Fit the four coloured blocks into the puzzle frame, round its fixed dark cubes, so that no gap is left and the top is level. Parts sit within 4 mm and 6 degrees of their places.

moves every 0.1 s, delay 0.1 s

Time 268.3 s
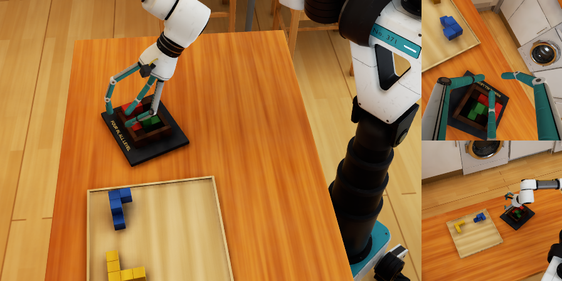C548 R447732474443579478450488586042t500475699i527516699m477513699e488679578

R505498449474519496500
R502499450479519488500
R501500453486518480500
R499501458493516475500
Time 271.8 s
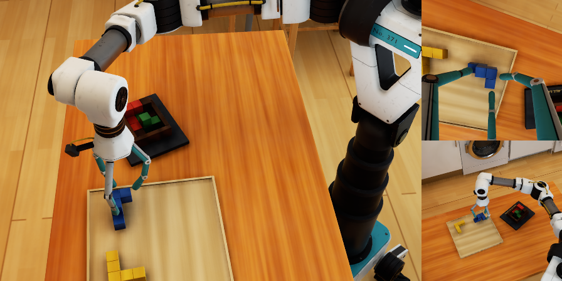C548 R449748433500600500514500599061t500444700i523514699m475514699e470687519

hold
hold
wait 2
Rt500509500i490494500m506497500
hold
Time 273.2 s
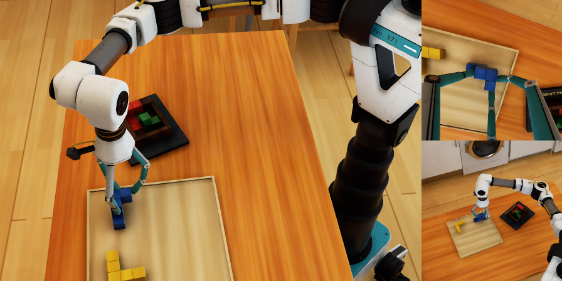C548 R449749433500600500514500599045t500452699i514509701m480511700e471688519

hold
hold
hold
R501493500
R501487501500499500500
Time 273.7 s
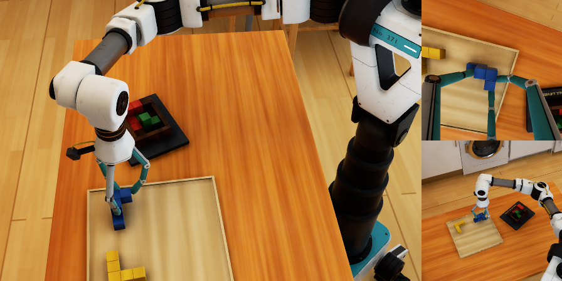C548 R449749433500600500514500599045t500452700i514508699m480510699e471687519

R502482504500497500500
R502481508500494500500
R503482516500486500500
R502483524500478500500
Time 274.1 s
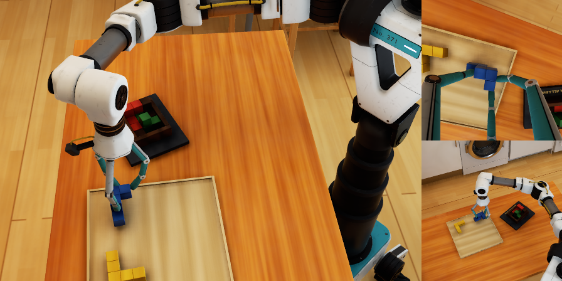C548 R449745434500600500510500599045t500452700i514508699m480510699e470686521

R503484534500469500500
R503485540500461500500
R504486544500456500500
R504487545500453500500
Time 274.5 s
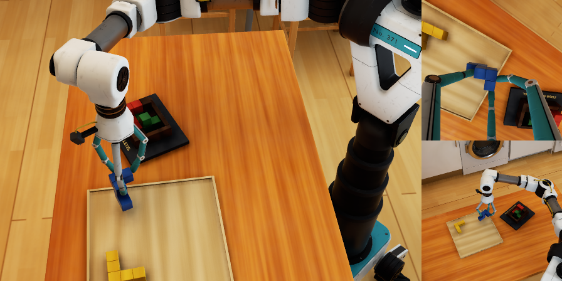C548 R450741444500600500478500598045t500452700i514508699m480510699e471684531

R504488544500452500500
R504488544500452500500
R504488543500452500500
R503488543500452500500
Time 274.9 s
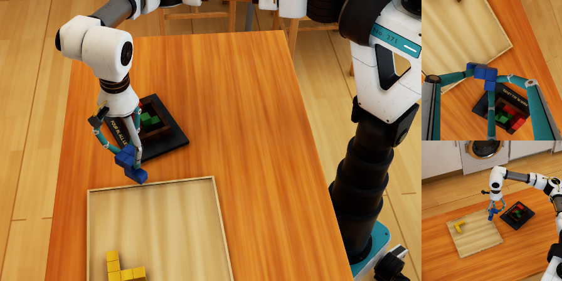C548 R450737458500600499434500575045t500452700i514508699m480510699e473682544

R503488544500451500500
R504488545500451500500
R504488546500451500500
R504490546500453500500
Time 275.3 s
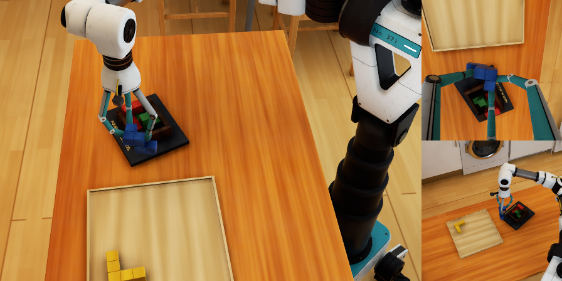C548 R451734471500600499406500533045t500452700i514508699m480510699e477681557

R504493540501461499500
R503497531501470499500
R502500520501481500500
R502502511
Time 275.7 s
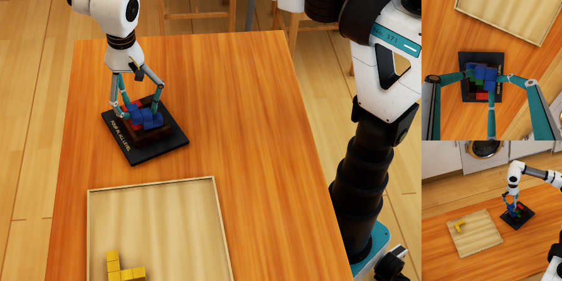C548 R452732483501600499400501493045t500452700i514508699m480510699e481680565

R502502505500495500500
R502501502
hold
hold
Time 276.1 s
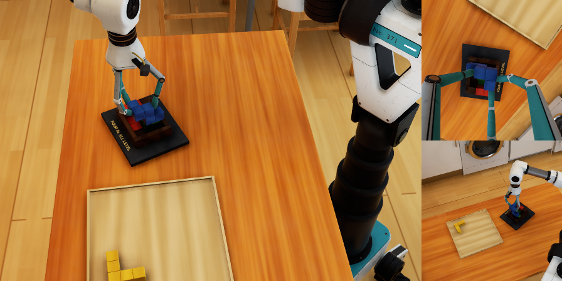C548 R452733485501600500401501487045t500452700i514508699m480510699e481680567

R502499500
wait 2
R501500500
R501502500501500499500
R501504500
R501505500
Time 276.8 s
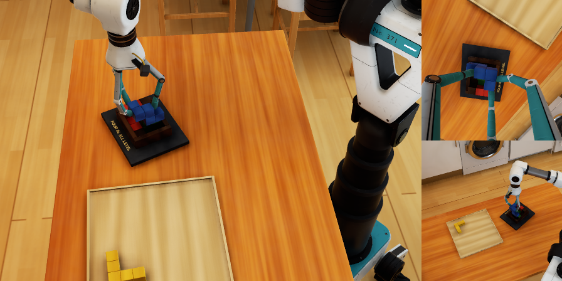C548 R452734485501600500401501487045t500452700i514508699m480510699e481680567

R501506499501500499500
R501506500
R501506500
R501506501
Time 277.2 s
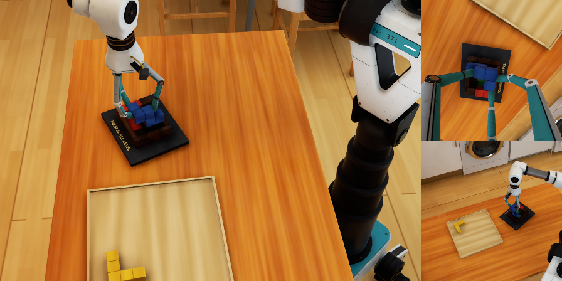C548 R451736485502600501401502487045t500452700i514508699m480510699e481681566

R501506501
R501506502
R500507501
R500506501
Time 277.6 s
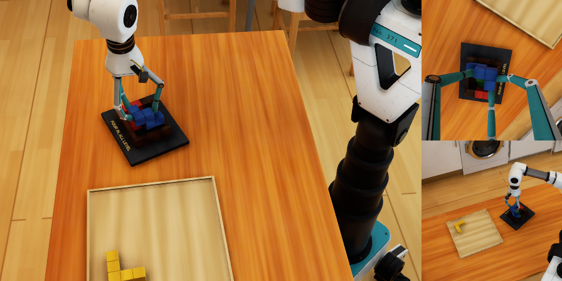C548 R451739486502600501401503487045t500452700i514508699m480510699e481681567

R501506501
R502505500
R503504500
R503503499
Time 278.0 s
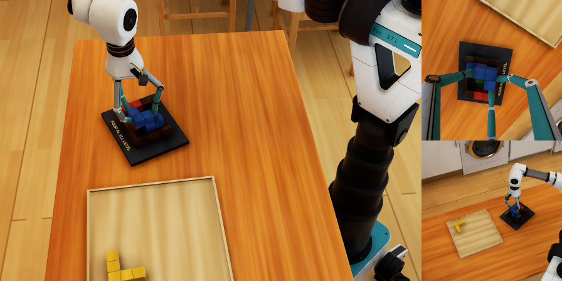C548 R451741486502600501401503487045t500452700i514508699m480510699e482682567

R503504500
R503504500
R502505500
R502506500
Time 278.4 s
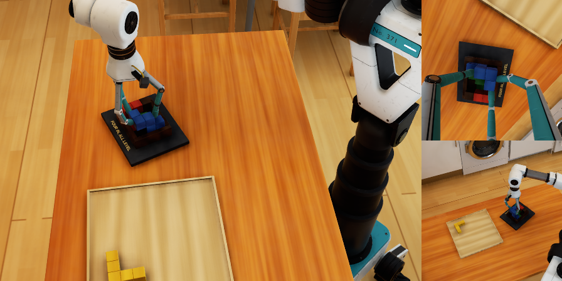C548 R451743486502600501401502487045t500452700i514508699m480511699e482682567

R501506500e501498502
R501507501
R501506501
R502507501
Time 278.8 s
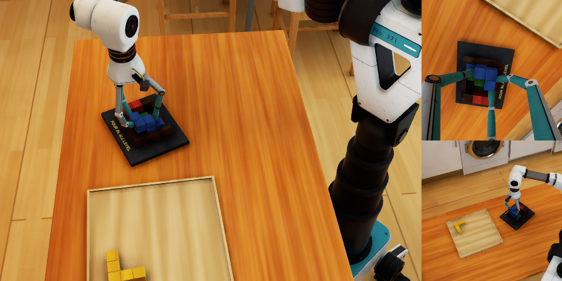C548 R451745486502600501401503487045t500452700i514508699m480510699e482682568

R502506500
R502506500
R502505499
R502504498
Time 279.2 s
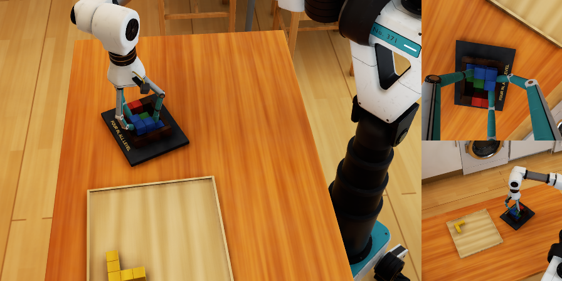C548 R451747486502600501401502487045t500452700i514508699m480511699e482682568

hold
hold
hold
Rt500492500i508505500m493504500
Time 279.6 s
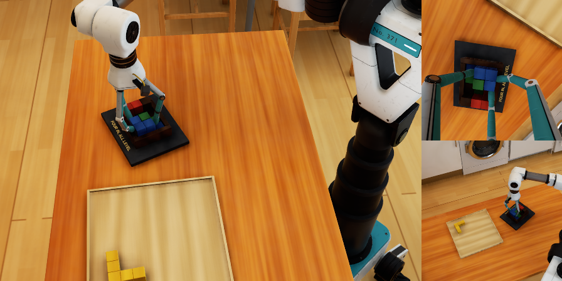C548 R451748486502600501401503487045t500452700i514508699m480510699e482682568

Rt500486500i513507500m487507500
Rt500481499m486508499
Rt500493499i508505500m494504500
Rt500504500i499500500m498502501
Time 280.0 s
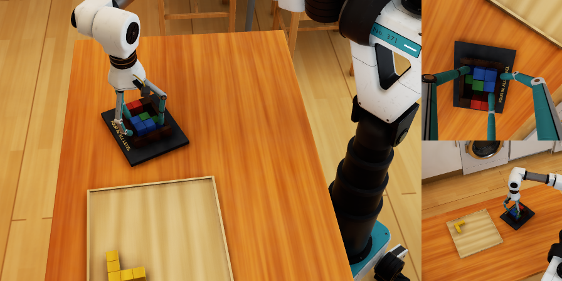C548 R452748485502600501401503487072t500435699i526515699m472516698e482682567

Rt500509501i497498500m502500503
Ri496498500m504498503
Rt500503500m505497503
Ri499499500m505496501
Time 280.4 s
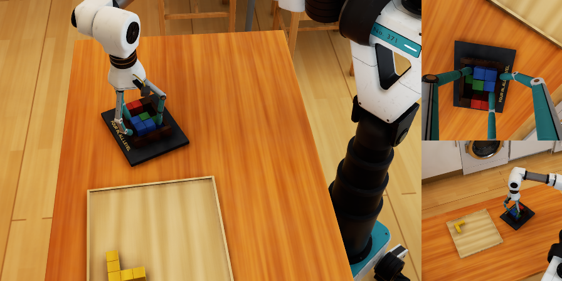C548 R451748485502600501401502487061t500444700i523513699m476514701e482682568

Rm501498499
Rm498501498
hold
Ri500501500m498502499
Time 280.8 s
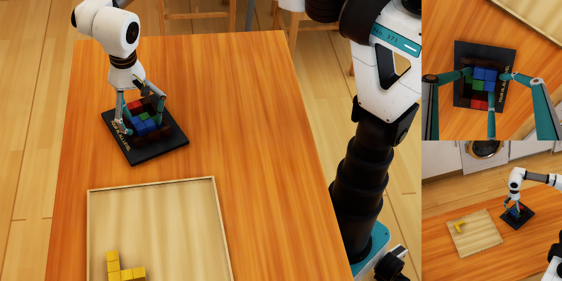C548 R451748485502600501401503487060t500445700i522513699m476513700e482682568

hold
R501497500
R501489499500500501500
R502480497
R502473492499501503500
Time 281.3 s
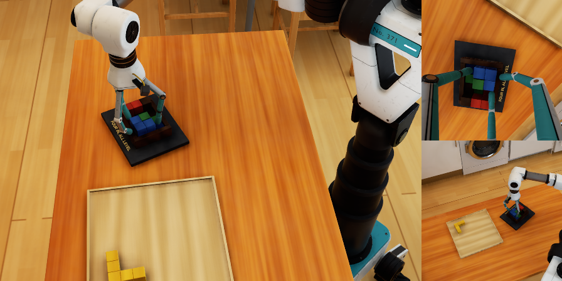C548 R451746485502600501401502487061t500445700i522514699m475514700e482682567

R503470485498501505500i501500500
R504470473495502511500
R505473463492503517500
R506478457489504523500
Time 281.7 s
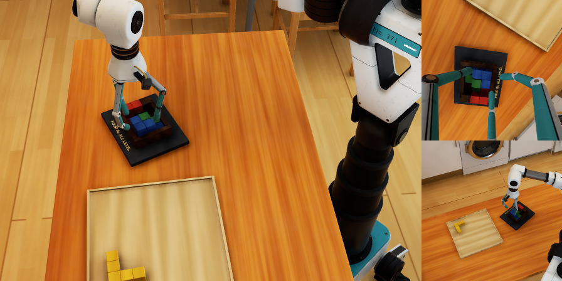C548 R451738479493600497401493489061t500445700i523514699m475514700e480681565

R507483456486504527500
R507486457483504528500
R507488457481503527500
R506490455479503526500
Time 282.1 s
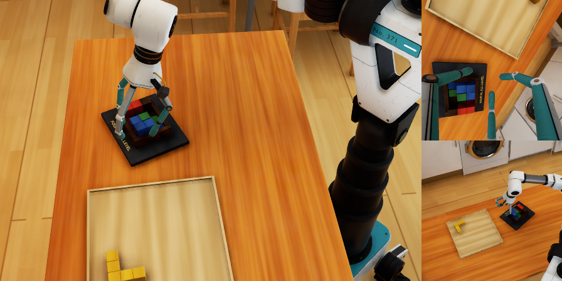C548 R451733465465592483407464496061t500444700i523514699m475514700e480680564

R506492451478503524500
R505495441477503518500
R504497431478503510500e487508471
R502500422482503501500
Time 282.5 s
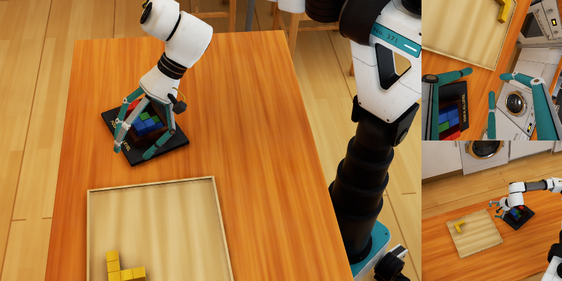C548 R450731447446577465416446510061t500444700i523514699m475514700e478682559

R500503418487503494500
R498506422496503486500
R497509429504503479500
R497510438511503475500
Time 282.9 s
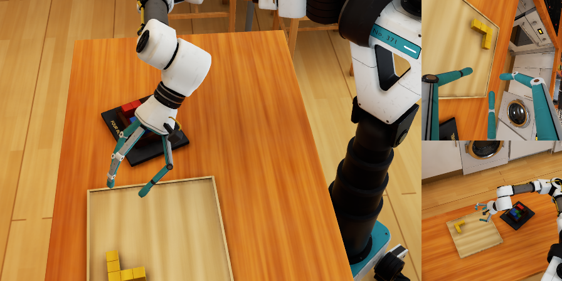C548 R450733423453579461412456517061t500444700i523514699m475514700e472685538

R497511444515503473500
R498512448518504473500
R498513449520504474500
R498515451520504477500
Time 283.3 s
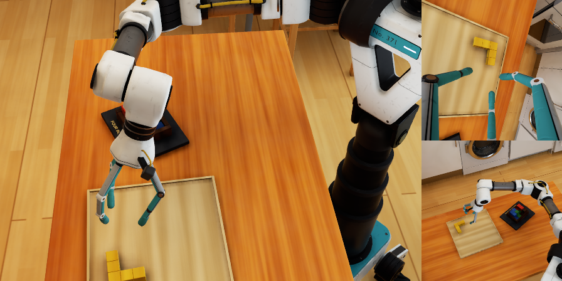C548 R450738407477595478403480515061t500444700i523514699m475514700e471685510

R498516452519503480500
R499515458516503483500
R500514468512503488500
R500511478507502493500
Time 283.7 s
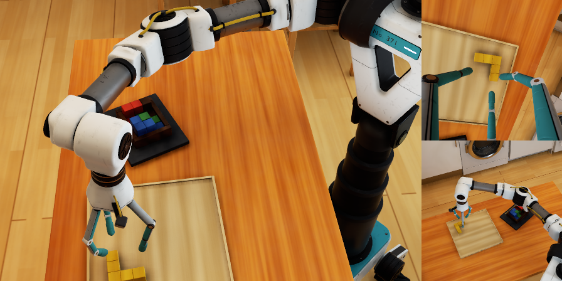C548 R450743394497600497401498516061t500444700i523514699m475514700e479682482

R500509489
R500506495501501499500
hold
hold
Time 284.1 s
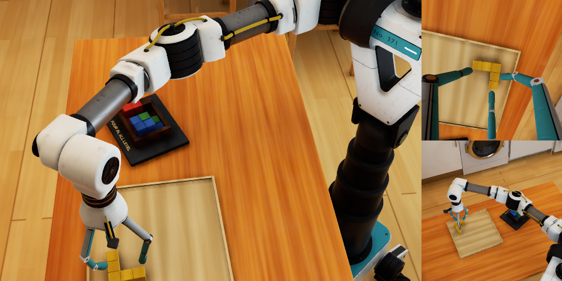C548 R450746392500600500402500518061t500444700i523514699m475514700e482682475

hold
hold
Rt500488500i510505500m490506500
Rt500484500m484509500
hold
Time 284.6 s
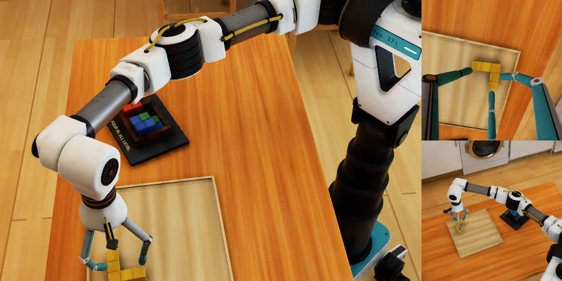C548 R450746391500600500402500518073t500438700i528516699m471517700e482682475

hold
hold
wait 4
R502506500
R502514500
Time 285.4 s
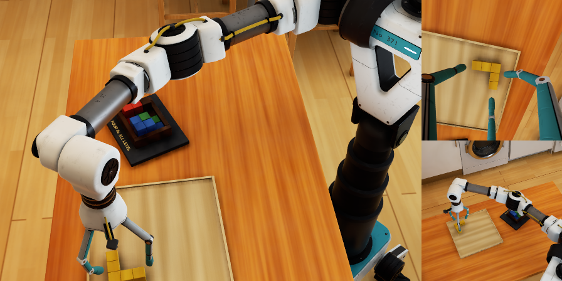C548 R450746391500600500402500518091t500429700i533518699m460523699e482682475

R502521500
R502523500
R502519500500500501500
R502515500
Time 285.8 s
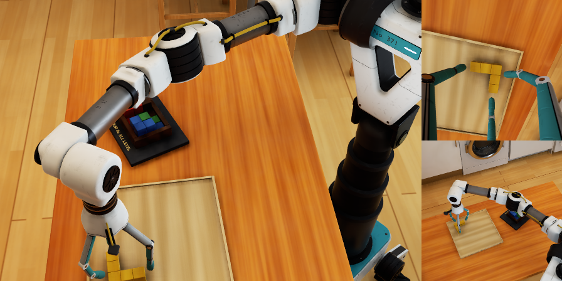C548 R450752391500600500402500518091t500429700i533518699m460523699e482686475

R502509500
hold
hold
hold
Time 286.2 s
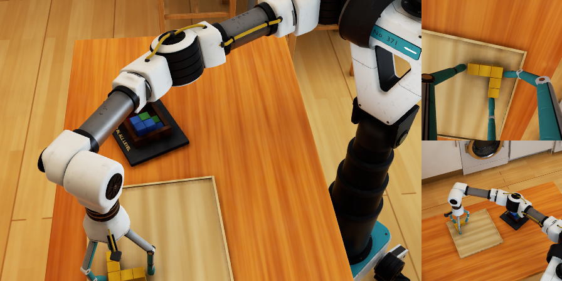C548 R450756391500600500402500518091t500429700i533518699m460523699e482687475

hold
Rt500509500i490495500m506497500
hold
hold
Rt500504500i495496500
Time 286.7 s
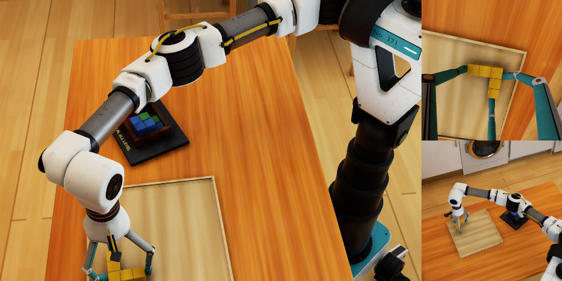C548 R450756391499600500402500518078t500436700i526516700m464521700e482687475

Rt500505500i492494500m503498500
Rt500507500i490492500m504498500
Rt500508499i488490498m506497499
Rt500509499i488488496m507497499
Rt500511500i488487495m508497499
hold
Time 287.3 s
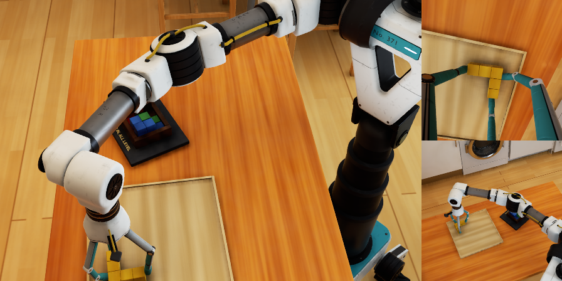C548 R450756391499600500402499518076t500436698i524515701m464520700e482687476

hold
hold
R502492501
R502486502500501500500
R502482505500503500500
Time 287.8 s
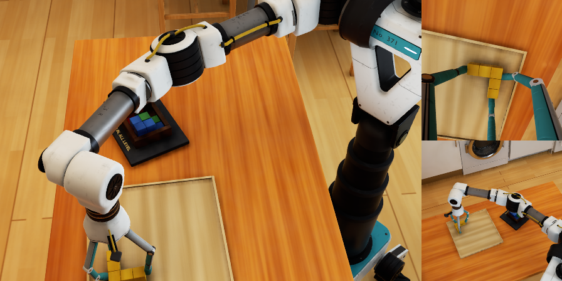C548 R450755391499600500402500518076t500436699i524515701m464520700e482686476

R502481509500505500500
R503483518500511500500
R504485527500518500500
R506486540500528500500
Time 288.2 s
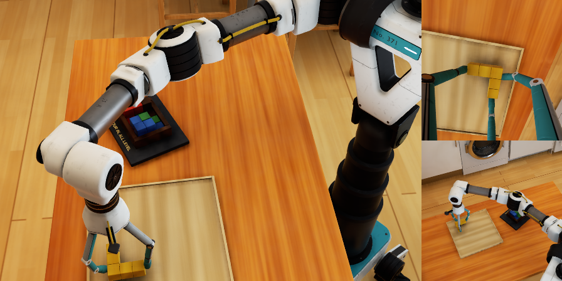C548 R450750394499600500403500524076t500436699i524515701m464520700e479685481

R507487552500537500500
R508488559500544500500
R509488561500547500500
R509488560500548499500
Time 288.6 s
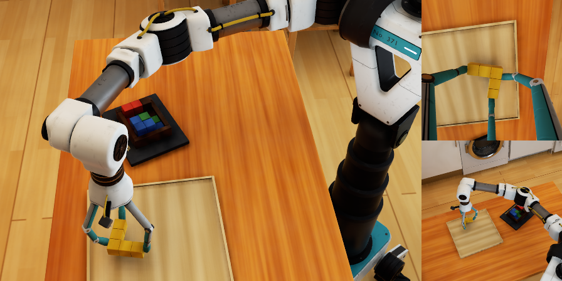C548 R452747409499600499419499558076t500436699i524515701m464520700e473686498

R509489558501549499500
R508490557501549499500
R509489556501549500500
R508489555501549500500
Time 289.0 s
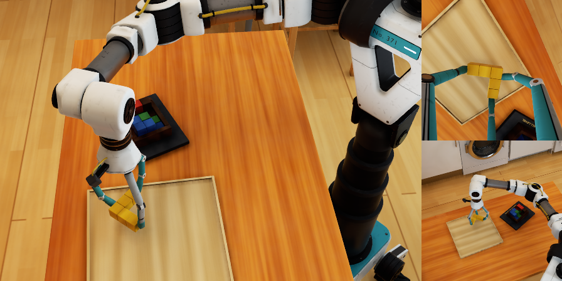C548 R454744427499600500458500591076t500436699i524515701m464520700e471687515

R508489555501549500500
R508490555501549500500
R508490554500548500500
R508489555500548500500
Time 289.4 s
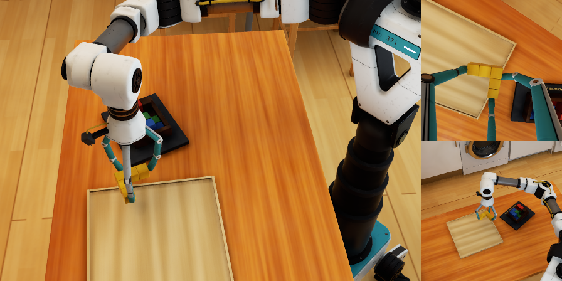C548 R456741444499600501507499600076t500436699i524515701m464520700e471687531

R508489555500548500500
R508489556501549499500
R508489556501549499500
R508489558501549499500
